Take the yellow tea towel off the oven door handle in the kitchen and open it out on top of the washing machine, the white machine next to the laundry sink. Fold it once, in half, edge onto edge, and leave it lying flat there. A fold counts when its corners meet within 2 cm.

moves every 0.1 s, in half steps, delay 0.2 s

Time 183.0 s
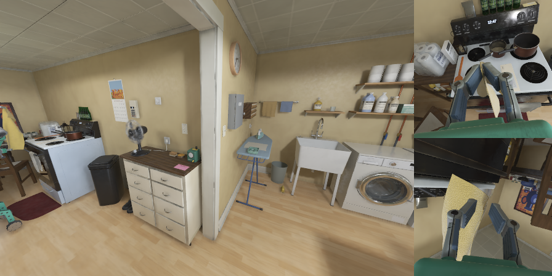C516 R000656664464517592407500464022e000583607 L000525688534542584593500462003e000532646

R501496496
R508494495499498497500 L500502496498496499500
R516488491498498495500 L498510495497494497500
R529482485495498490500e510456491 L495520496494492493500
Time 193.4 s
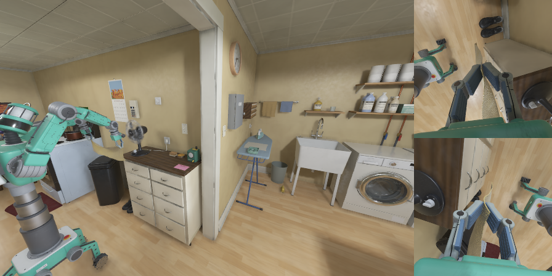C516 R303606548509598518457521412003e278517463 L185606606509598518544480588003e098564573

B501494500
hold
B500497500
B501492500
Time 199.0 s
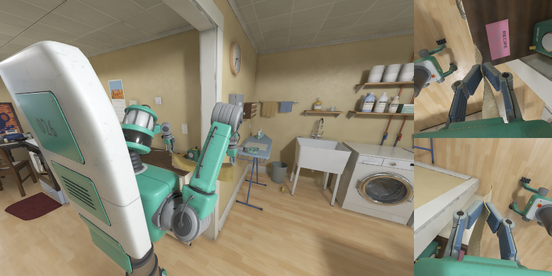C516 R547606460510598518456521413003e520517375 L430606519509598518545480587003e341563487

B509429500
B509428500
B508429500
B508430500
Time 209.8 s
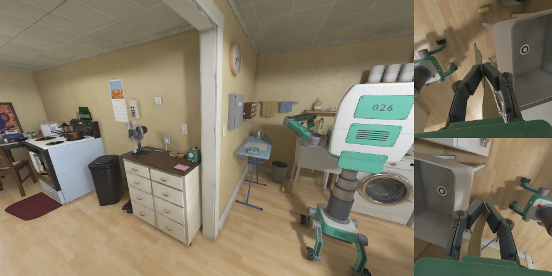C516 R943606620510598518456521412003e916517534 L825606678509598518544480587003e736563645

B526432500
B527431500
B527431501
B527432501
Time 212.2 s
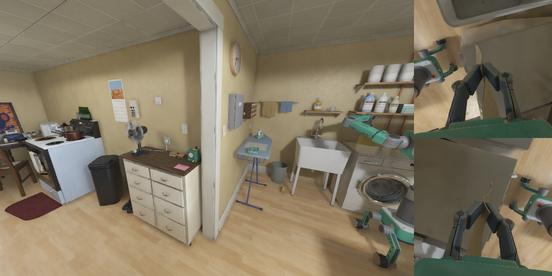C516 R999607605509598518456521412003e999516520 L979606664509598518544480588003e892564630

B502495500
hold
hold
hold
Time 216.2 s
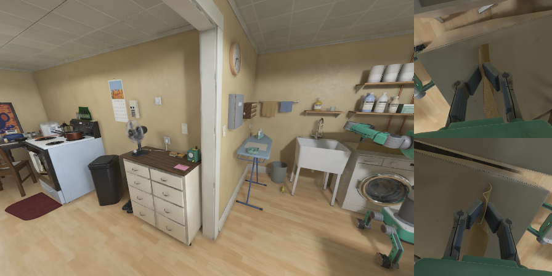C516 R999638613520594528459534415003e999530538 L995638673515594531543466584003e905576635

R477548453527500491500 L477548453524500488500e467536498
R480546458525500490500 L480546458522500487500e473540498
R482544463524500492500 L483544461521500489500
R486538469520500493500 L484538468519500490500
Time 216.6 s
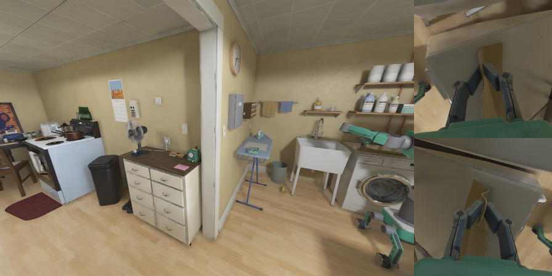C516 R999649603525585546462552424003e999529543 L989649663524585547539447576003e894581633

R489532472517500494500 L487530472516500491500
R491520479513500494500e501528520 L491518477512500496500
R497508486508500497500e512514507 L497508486507500498500
R501502492503500499500e509506504 L500502494503500499500
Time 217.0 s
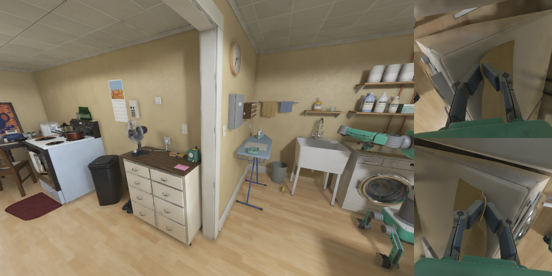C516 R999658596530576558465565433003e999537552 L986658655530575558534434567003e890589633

R501498498
hold
L499496497
hold
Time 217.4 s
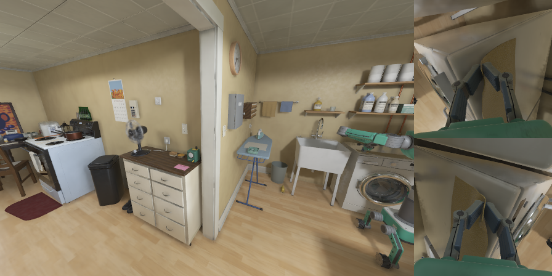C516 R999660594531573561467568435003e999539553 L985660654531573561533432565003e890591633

hold
hold
L501496498
hold
hold
R501498496500500500515 L501496498500500500515
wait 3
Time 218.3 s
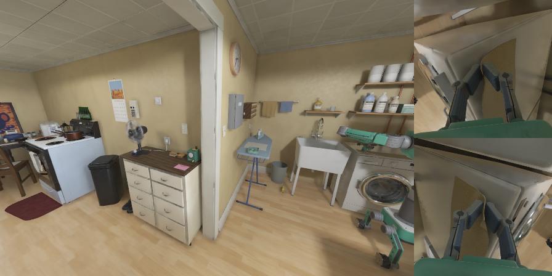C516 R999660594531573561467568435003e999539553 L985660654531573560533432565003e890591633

hold
hold
R500496496500500500508 L500496496500500500508
R497494492 L497494492499500502500
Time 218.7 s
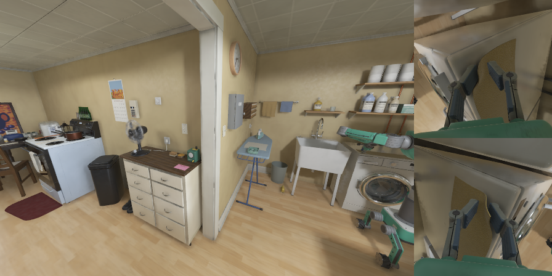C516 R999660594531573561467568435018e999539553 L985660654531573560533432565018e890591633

R494492487497500501517 L494490487497500503517
R491492479494500504500 L491490479495500502500
R491494479494500504512 L491492477497500503512
R493496485 L494496483497500503500
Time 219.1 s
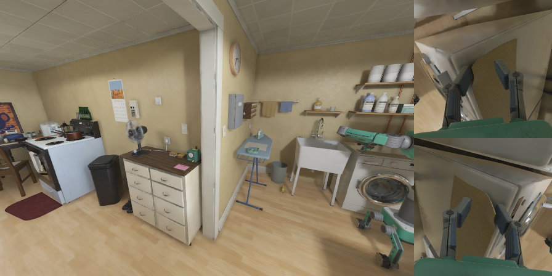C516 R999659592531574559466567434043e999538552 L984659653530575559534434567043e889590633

R495498490 L497498490
hold
R501498496
hold
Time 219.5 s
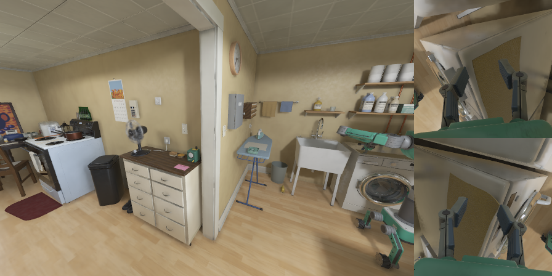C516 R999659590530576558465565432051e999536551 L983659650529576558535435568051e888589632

hold
R495508490497500501500 L502510494
R487518482497500501497 L504524491500500500497
R488528481e513524516 L505530493
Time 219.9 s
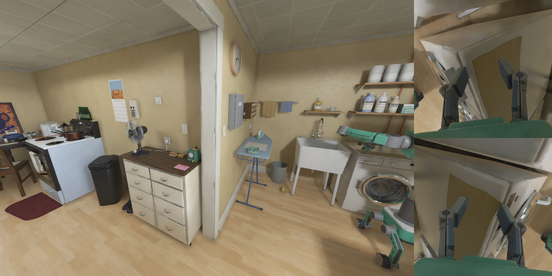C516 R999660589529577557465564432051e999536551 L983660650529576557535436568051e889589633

R493536485e530532516 L503530497
R498536489e526532516 L503526497
R500526496e511526515 L501520496
R499512497e505516510 L499512497
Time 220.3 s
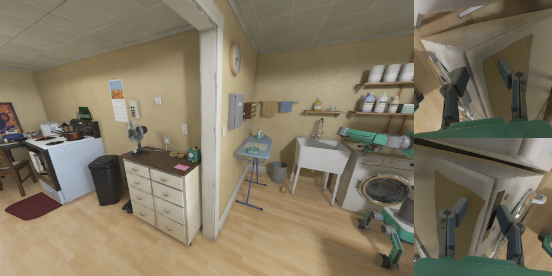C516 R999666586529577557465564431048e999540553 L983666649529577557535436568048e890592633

R500504496e502508505 L498504495
R498504495e502508505 L495502490
R497504492e501506503 L492502482
R497504490e501504503 L490502477
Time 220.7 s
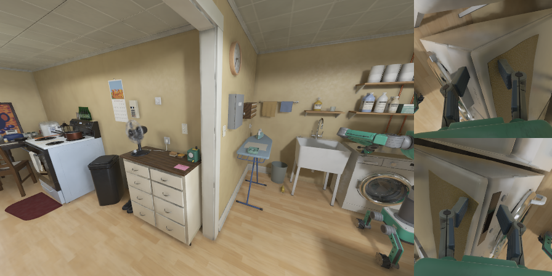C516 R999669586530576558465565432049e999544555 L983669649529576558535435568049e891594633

R496504488497498501497e499504502 L488502476
R495504490 L491500479
R498500493499500502488 L494498487500500500488
R502492501503500499500 L501490498503500499500
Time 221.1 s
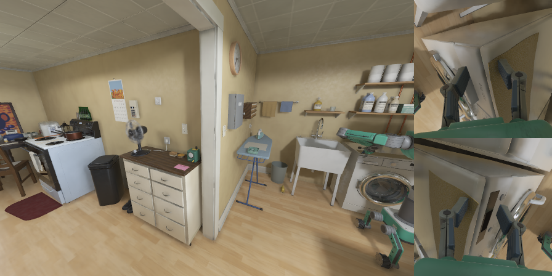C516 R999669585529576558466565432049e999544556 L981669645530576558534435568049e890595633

R505488504505500498489 L507480509508500497480
R508482512508500497500 L510474512510500495500
R507480509508500497500 L507476509508500497500
R504484506 L505484504505500498500
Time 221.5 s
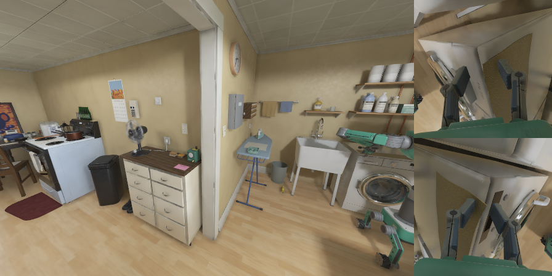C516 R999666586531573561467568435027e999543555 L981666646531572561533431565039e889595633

hold
hold
hold
hold
hold
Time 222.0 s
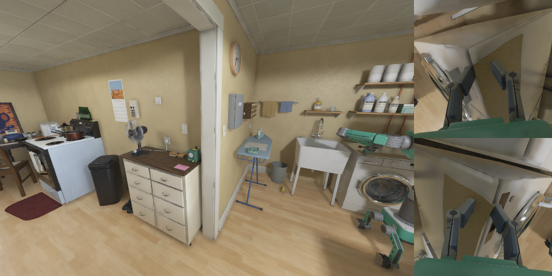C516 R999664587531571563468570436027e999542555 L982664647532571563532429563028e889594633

R501498496500500500472 L499496497500500500472
hold
hold
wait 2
R501498498
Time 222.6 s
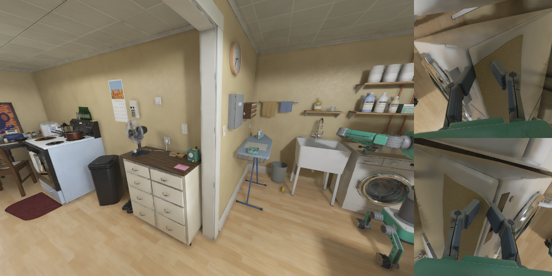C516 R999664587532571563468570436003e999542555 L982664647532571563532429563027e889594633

hold
hold
R502494501497500501500 L502492501497500501500
R503484503492500503500 L505484504492500503500
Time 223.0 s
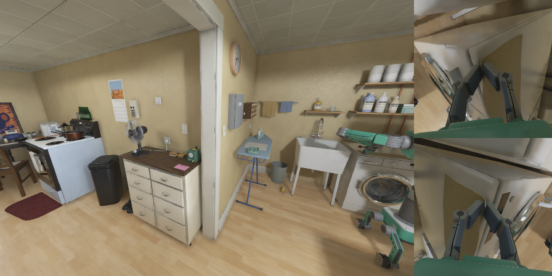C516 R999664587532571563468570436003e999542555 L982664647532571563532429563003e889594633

R507470511486500508500 L507470509486500510500
R511456517479502511500 L511456515478500513500e504460501
R513450522472502511500 L514450520473500515500
R514452525468500511500 L514452525470500516500
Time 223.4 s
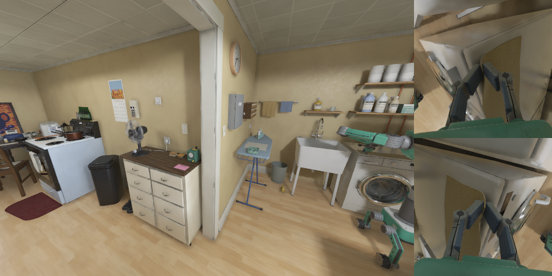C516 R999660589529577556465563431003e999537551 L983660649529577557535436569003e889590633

R515458527466500511500 L517456528468500516500
R517462528466502511500 L517460528468500516500
R517470528468502511500 L517468528468500516500
R516478530467502513500 L516478530470500516500e546494509
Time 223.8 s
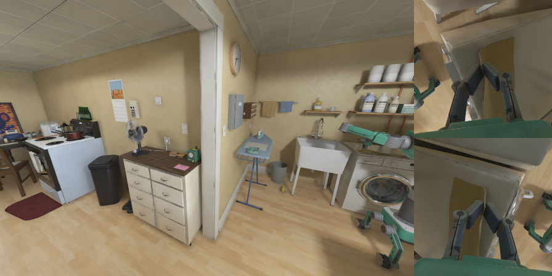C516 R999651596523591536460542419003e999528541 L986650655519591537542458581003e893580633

R518490531467502513500e547536516 L520490531471500515500
R520500531470502512500e545548528 L520500533471500515500
R519512529476502512500 L518510531476500512500
R517522528481502512500 L517520528481500510500
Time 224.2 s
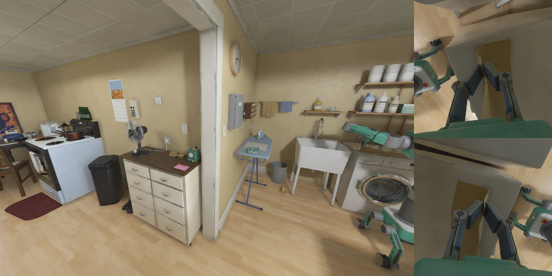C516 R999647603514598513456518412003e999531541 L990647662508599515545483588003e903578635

R513530527484500509500 L515528527484500509500
R512532524485500507500 L512530524486500508500
R511528517489502507500 L509528516490500505500
R507520509494500504500 L505520508494500504500
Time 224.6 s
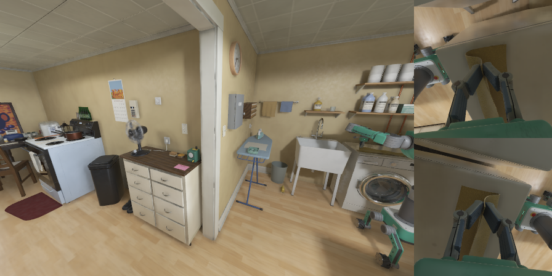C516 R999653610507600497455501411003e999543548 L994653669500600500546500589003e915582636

R503508503497500501500 L503508503
hold
L499498497500500500500
R499498497
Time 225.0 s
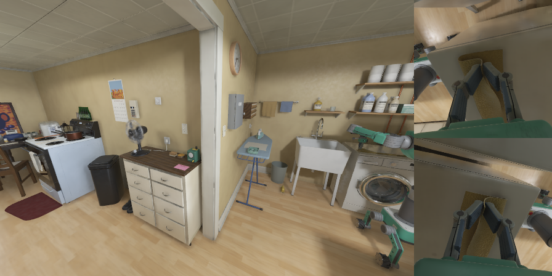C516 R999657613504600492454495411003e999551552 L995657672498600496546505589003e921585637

hold
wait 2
R497498497
hold
hold
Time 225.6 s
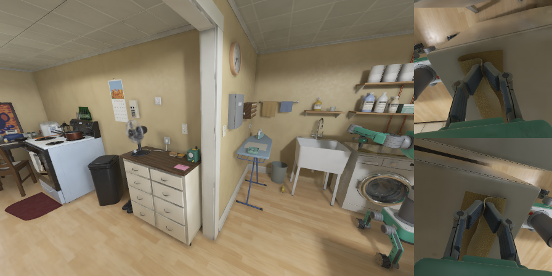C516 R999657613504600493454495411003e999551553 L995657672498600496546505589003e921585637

hold
R500498500 L502498501
R501502503 L503502503
R504508506 L503506508
R505510508 L505508510
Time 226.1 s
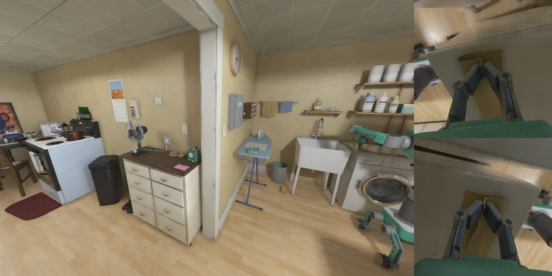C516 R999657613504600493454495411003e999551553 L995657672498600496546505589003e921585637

R505510508 L507510511
R504510506 L507510511
R503508503 L505506508
R503504503 L502504505
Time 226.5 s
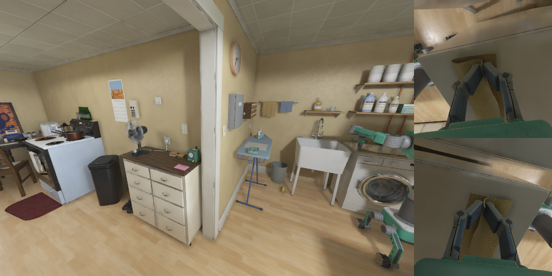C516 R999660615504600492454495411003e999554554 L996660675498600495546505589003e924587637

Le511514500
hold
hold
hold
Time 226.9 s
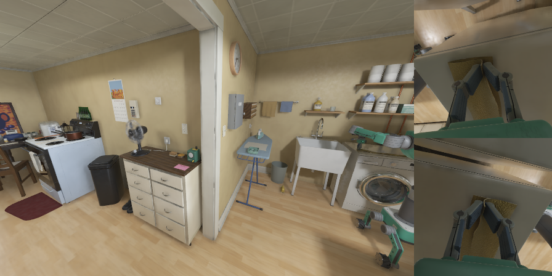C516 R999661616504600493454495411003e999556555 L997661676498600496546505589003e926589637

L501496498
R500496500500500500510 L503496499500500500510
R500496500500500500507 L502496501500500500507
R502496501500500500513 L501494503500500500513
R501496503 L501494503
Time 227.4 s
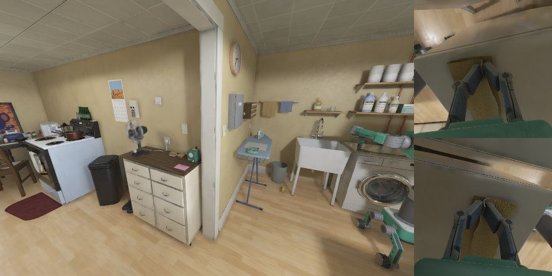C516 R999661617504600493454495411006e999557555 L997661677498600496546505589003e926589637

R501494503500500500510 L502494501500500500517
R501490503 L502490501
R502482501500500500516 L502482501500500500505
R501468498 L500466500
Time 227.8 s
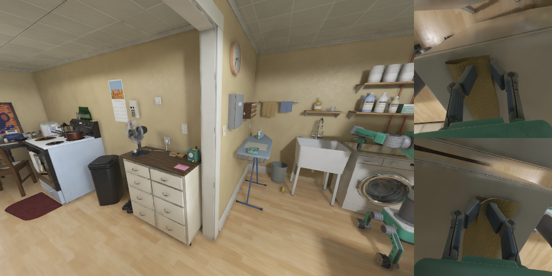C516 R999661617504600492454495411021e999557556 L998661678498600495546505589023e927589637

R500452496503500499500 L498452495503500499500
R495438485509500499500 L492440486508500497500e478474500
R488430476513500499500 L488430476512498496500e464468499
R484424468516498497500 L484424468513498494500e456460496
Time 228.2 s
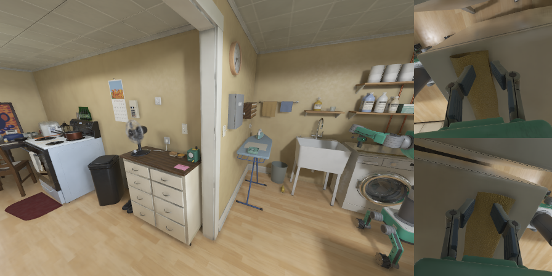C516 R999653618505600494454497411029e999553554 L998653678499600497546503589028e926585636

R483422466517498496500 L485422466514500492503e453456493
R485422466519500496500 L485422466514500490500e456458492
R486428469516500497500 L484428468514500492500e459466491
R488442474511500498500 L488442476510500495500e469480492
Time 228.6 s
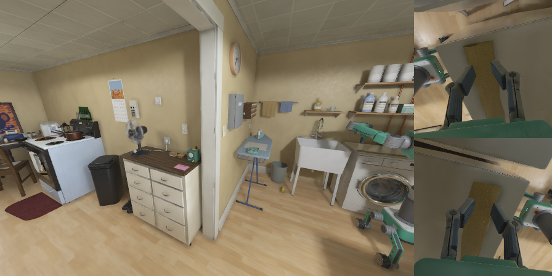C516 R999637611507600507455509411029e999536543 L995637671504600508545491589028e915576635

R492462482509500499500 L494460483508500497503e485484494
R497482490 L497482492e496496499
Le502502501
L501498498
